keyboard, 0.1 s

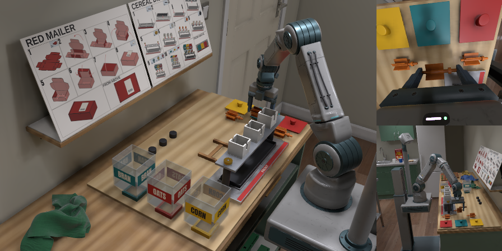R 336 873 1499, -1 100 0, 84 1 -55, 85. Base. Camera 967, 2 54 84, 100 -4 0

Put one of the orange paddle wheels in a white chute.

> r24 s3 x5
